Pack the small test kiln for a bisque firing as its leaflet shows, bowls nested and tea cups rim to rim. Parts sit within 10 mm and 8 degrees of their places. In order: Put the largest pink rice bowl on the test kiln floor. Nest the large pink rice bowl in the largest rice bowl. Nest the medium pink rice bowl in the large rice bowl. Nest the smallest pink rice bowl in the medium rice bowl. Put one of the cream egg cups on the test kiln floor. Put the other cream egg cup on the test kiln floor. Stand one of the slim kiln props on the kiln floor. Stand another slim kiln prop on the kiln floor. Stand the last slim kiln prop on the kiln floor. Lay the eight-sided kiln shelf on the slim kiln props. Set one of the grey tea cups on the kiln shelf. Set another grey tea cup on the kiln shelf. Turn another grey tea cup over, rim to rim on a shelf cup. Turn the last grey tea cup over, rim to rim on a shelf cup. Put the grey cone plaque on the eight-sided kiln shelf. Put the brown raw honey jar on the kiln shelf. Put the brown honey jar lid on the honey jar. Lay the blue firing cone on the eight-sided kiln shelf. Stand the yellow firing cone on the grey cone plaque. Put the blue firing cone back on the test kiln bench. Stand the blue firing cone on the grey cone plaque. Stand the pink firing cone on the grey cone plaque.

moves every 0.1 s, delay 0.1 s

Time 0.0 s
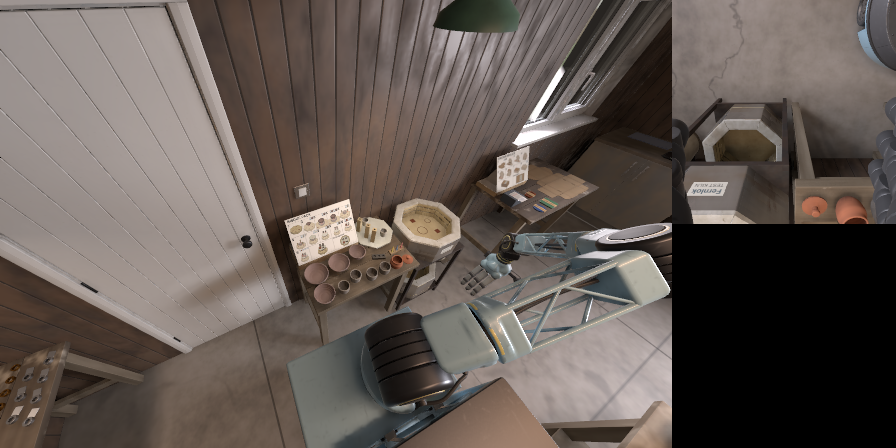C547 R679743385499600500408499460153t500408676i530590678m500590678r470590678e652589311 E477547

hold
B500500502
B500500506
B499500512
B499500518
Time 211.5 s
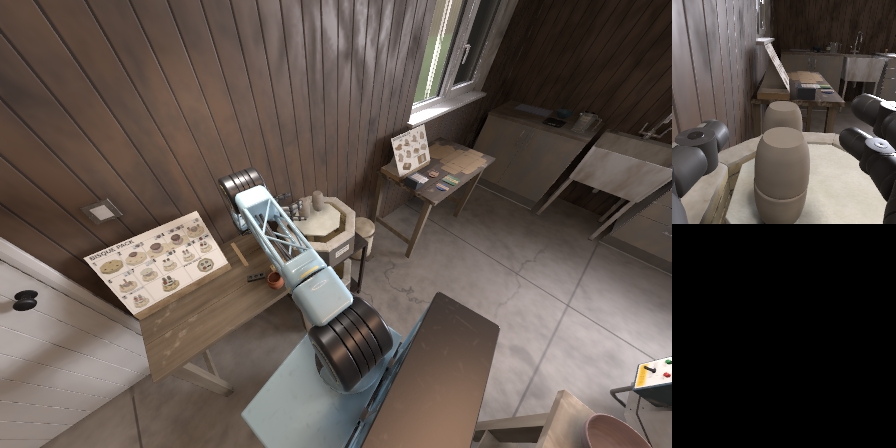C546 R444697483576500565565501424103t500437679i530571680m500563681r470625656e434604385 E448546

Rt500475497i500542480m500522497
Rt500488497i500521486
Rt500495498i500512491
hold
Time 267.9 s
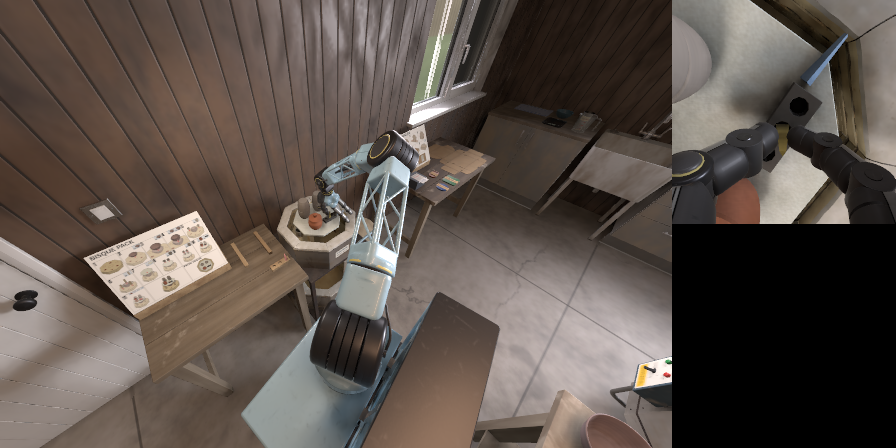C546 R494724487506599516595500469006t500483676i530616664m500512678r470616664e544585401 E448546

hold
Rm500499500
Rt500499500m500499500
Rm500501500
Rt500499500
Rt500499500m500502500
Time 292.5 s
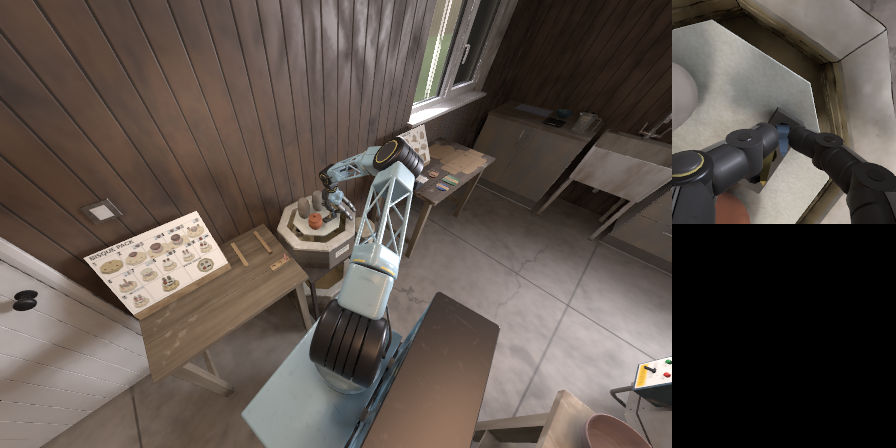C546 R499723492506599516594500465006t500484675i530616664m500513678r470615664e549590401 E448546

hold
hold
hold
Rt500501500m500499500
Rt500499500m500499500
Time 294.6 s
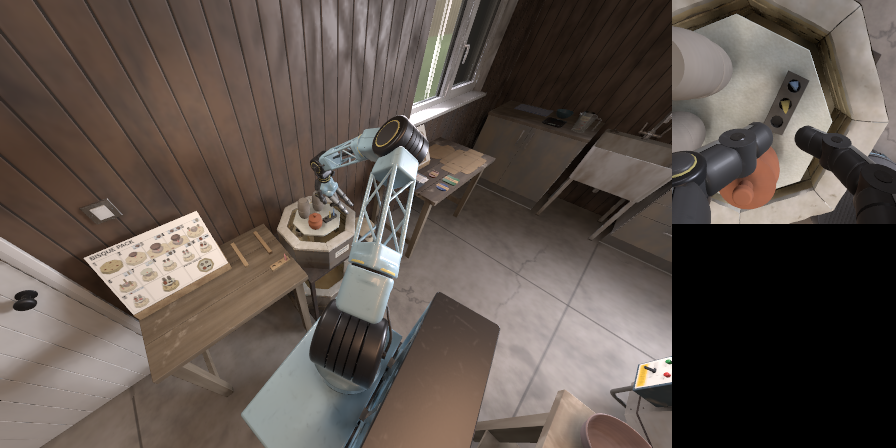C546 R490700483508598516588501452018t500478676i530623658m500519678r470624657e545573395 E448546

R458497458499519500500
R457503458499520500500
R457509458499520500500
R457512459499519500500
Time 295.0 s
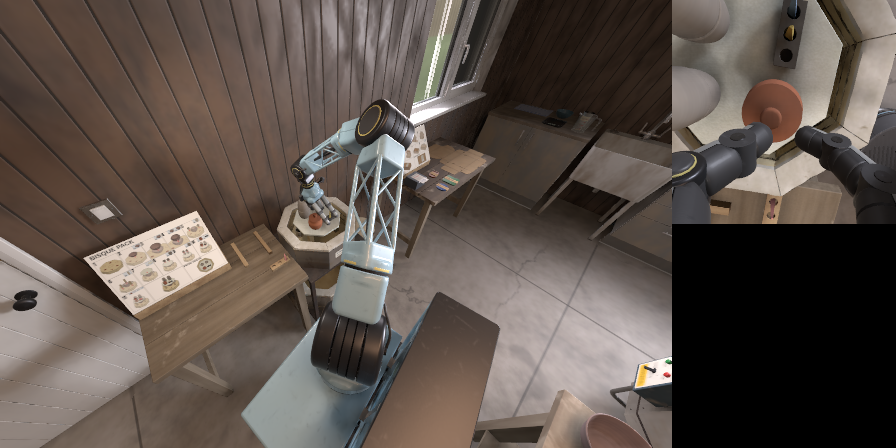C546 R473699466512598513571501430018t500478676i530623659m500519678r470624657e533562393 E448546

R459515459499518500500
R459517460499518500500
R460521460499519500500e464504505
R460523461500518500500e464507506
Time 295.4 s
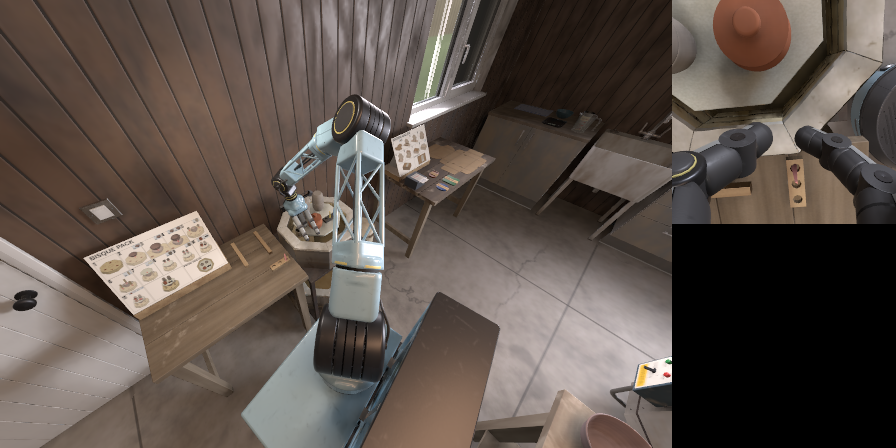C546 R456706450515599509550500413018t500478676i530623659m500519678r470624657e518560393 E448546

R462528463500517500500
R464532465499516500500
R468538469499515500500
R474543474500512500500
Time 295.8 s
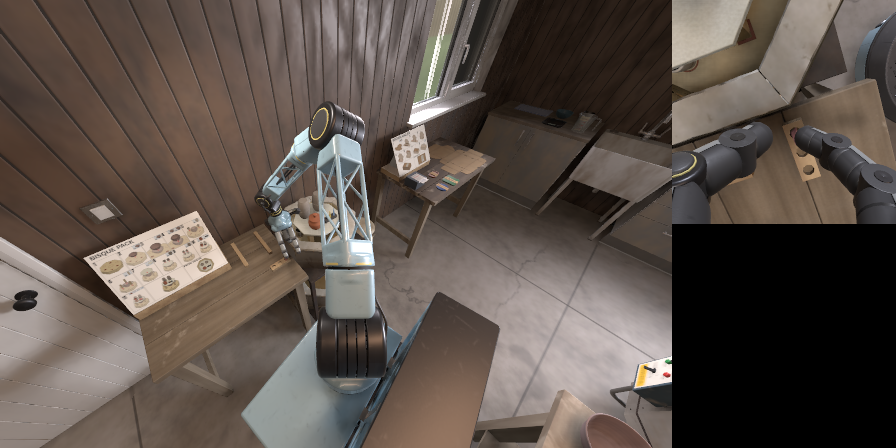C546 R441718435517598505528500404018t500478676i530623659m500519678r470624657e502564396 E448546

R482542482500508500500
R490536490500504501500
R497524496
hold
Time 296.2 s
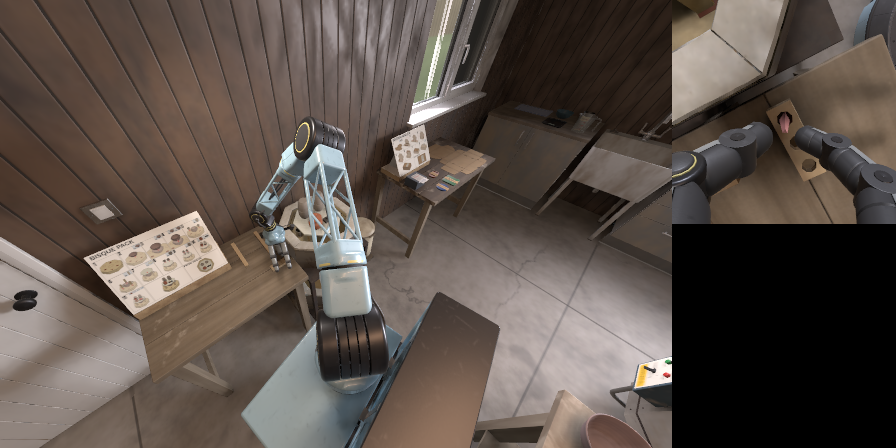C546 R435734428517598503517500401018t500478676i530623659m500519678r470624657e490574400 E448546

R500502499500500500500
hold
hold
R497511500500499500500
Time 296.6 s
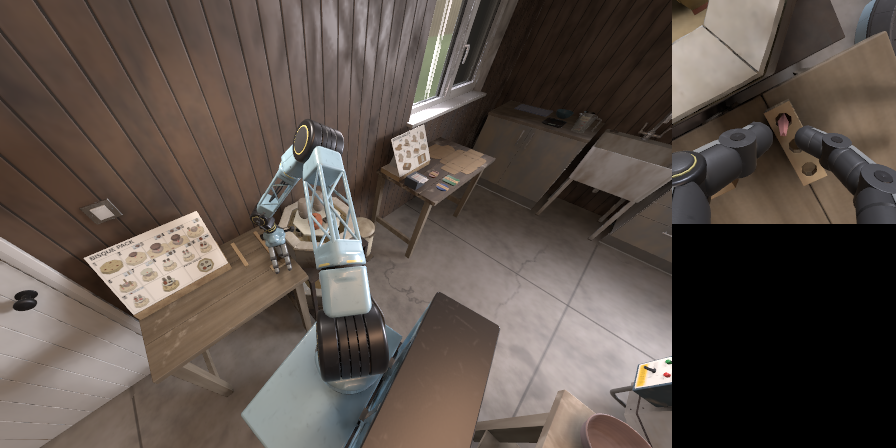C546 R435735428517598503517500402018t500478676i530623659m500519678r470624657e489576400 E448546

R495523499500498500500
R496529499500498500500
R498523500
R500513499
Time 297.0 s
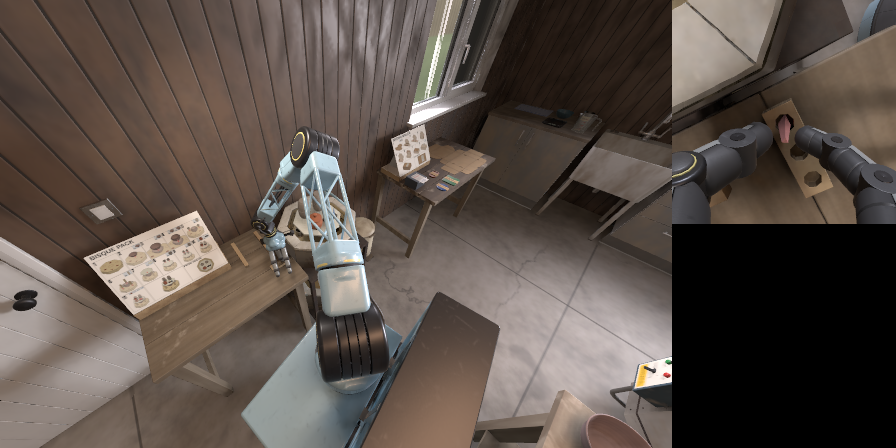C546 R434744428517598503519500402018t500478676i530623659m500519678r470624657e487581402 E448546

hold
hold
hold
Rt500501500i500502498m500498500
Rt500505500m500495500
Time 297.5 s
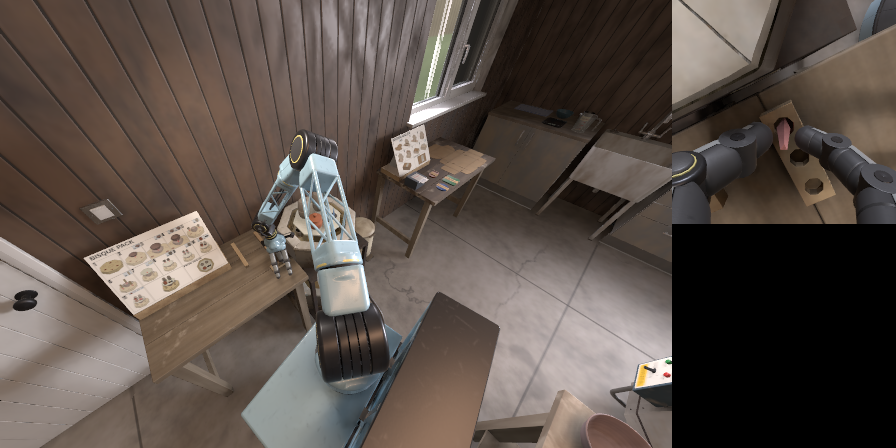C546 R433746428517598503519500402018t500478676i530623659m500519678r470624657e485584403 E448546

Rm500495500
Rt500505500m500495500
Rt500505500m500495500
Rt500505500m500495500
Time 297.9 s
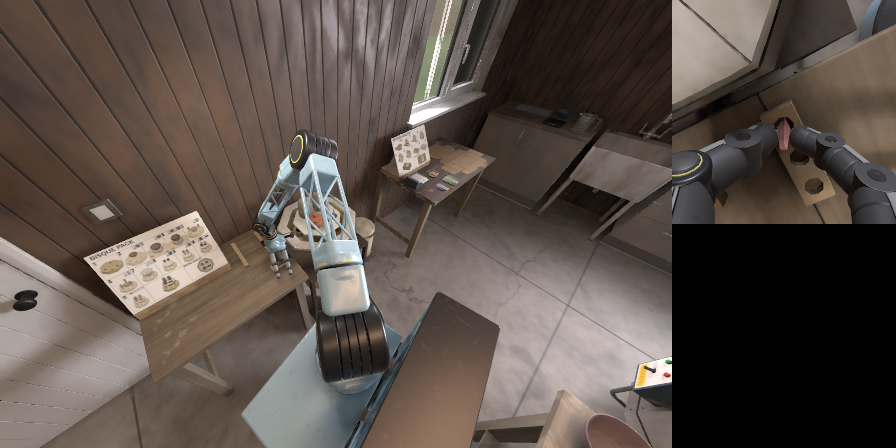C546 R433746428517598503519500402009t500483676i530622660m500515678r470624657e485584403 E448546

Rt500501500m500498499
Rt500501499i500501499m500496498r500497503
Ri500499500r500495505
Ri500499501r500493506
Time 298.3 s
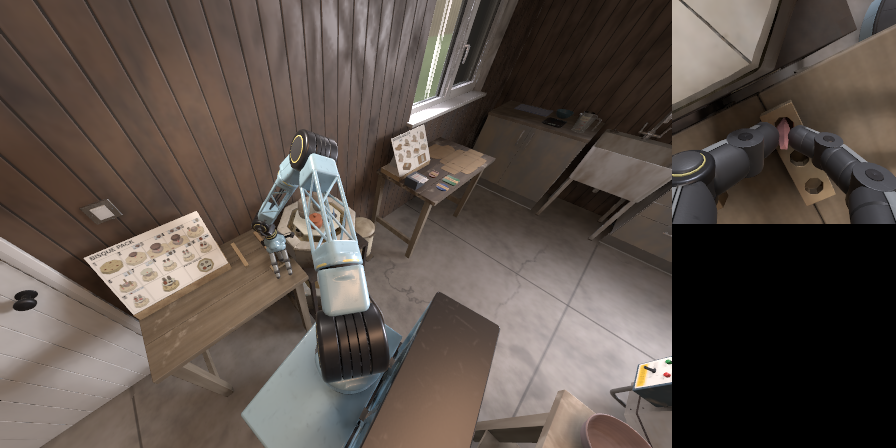C546 R433746428517598503519500402006t500484676i530621660m500513678r470624658e485584403 E448546

R500498500m500497499r500497503
R500491500
R501481501i500501499
R504467504
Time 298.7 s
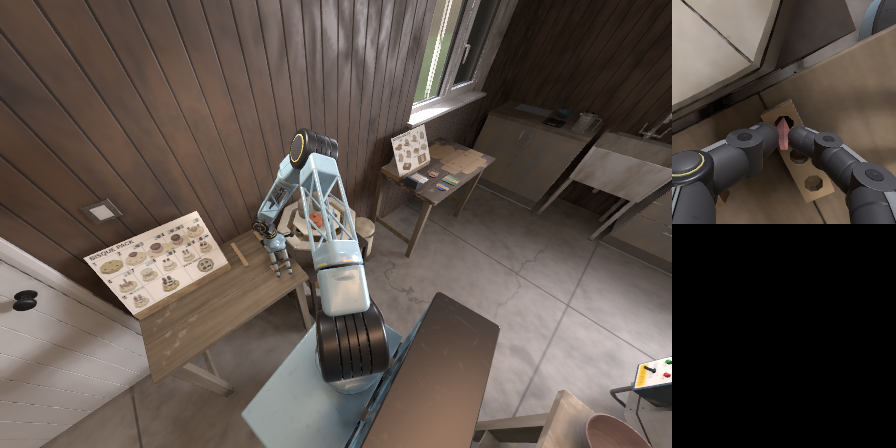C546 R433744428517598504519500402006t500484676i530620661m500513678r470617663e486583403 E448546

R509457508
R516451517i500499501
R522452523
R527456528
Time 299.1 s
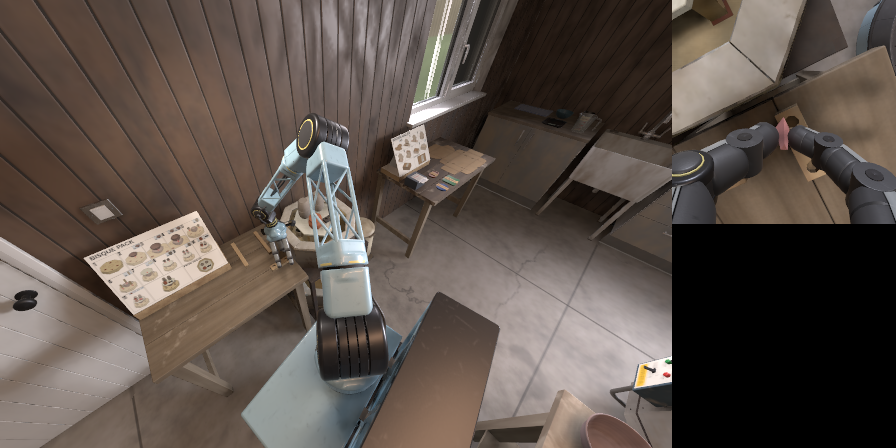C546 R438726433517598504519501402006t500484676i530620661m500513678r470618663e493572399 E448546

R530460531
R533464533500501500500
R534466536
R535469536
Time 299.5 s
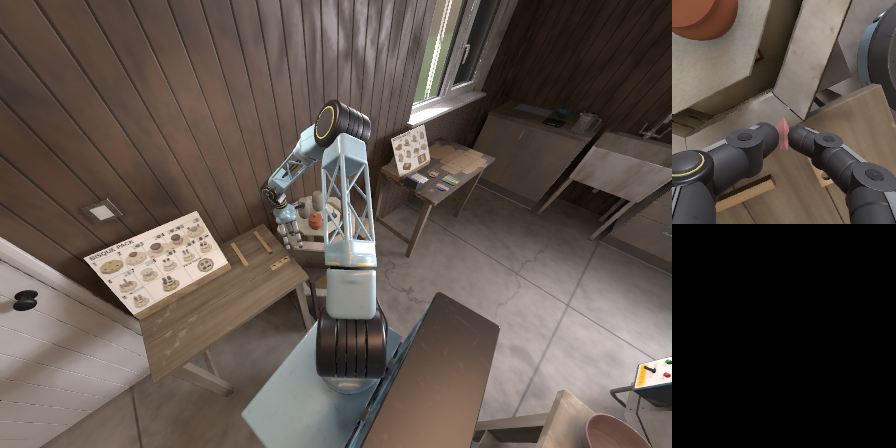C546 R450710445517599504519500402006t500484676i530619662m500513678r470618663e506563395 E448546

R535471538
R538475539500501499500e527501499
R539479539
R539485540
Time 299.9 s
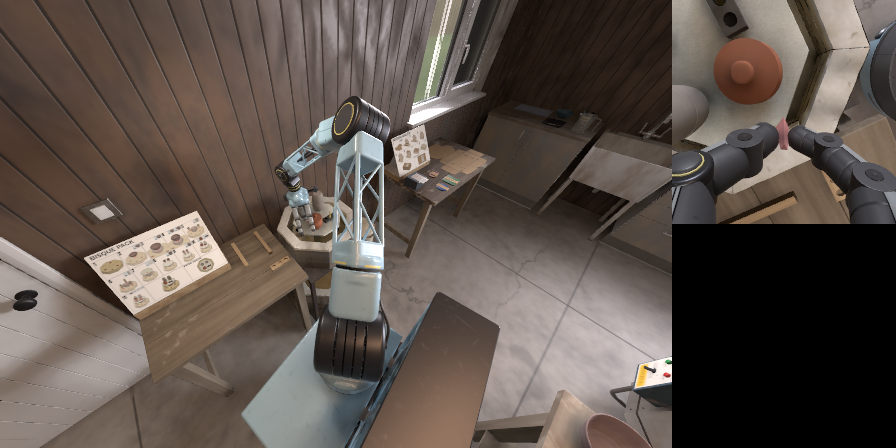C546 R465699461517598503518500402006t500484676i530619662m500513678r470618663e518561394 E448546

R539493541
R537509539
R533526534500501500500
R523541524
